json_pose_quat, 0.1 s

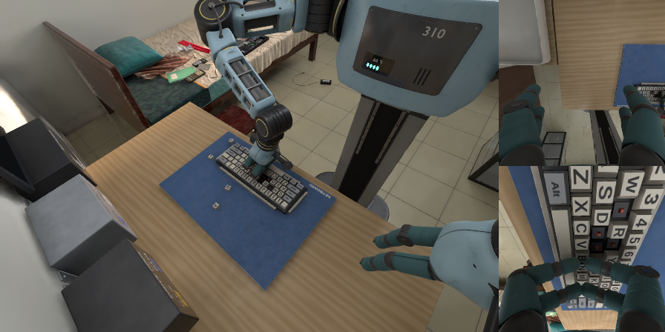R 371 -206 34, 0 -25 -97, 100 0 0, 4, tips 19 -10 109, 19 10 109, -19 6 108, -19 -7 108. L 523 212 296, 0 0 -100, 0 -100 0, 112, tips 19 66 131, 19 -66 131, -19 -66 131, -19 66 131. Base. Camera 682 110 606, -40 -47 -79, -68 73 -9
{"right": {"position": [0.371, -0.206, 0.034], "rotation": [0.091, 0.703, 0.700, -0.089], "gripper": 0.004, "thumb": [0.019, -0.010, 0.109], "index": [0.019, 0.010, 0.109], "middle": [-0.019, 0.006, 0.108], "ring": [-0.019, -0.007, 0.108]}, "left": {"position": [0.523, 0.212, 0.296], "rotation": [0.000, 1.000, 0.000, -0.001], "gripper": 0.112, "thumb": [0.019, 0.066, 0.131], "index": [0.019, -0.066, 0.131], "middle": [-0.019, -0.066, 0.131], "ring": [-0.019, 0.066, 0.131]}, "base": [0.000, 0.000, 0.000]}

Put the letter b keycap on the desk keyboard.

{"right": {"position": [0.370, -0.206, 0.033], "rotation": [0.091, 0.702, 0.700, -0.090], "gripper": 0.009, "thumb": [0.019, -0.013, 0.109], "index": [0.019, 0.014, 0.109], "middle": [-0.019, 0.009, 0.108], "ring": [-0.019, -0.010, 0.108]}, "left": {"position": [0.524, 0.211, 0.296], "rotation": [0.000, 1.000, 0.000, -0.002]}}
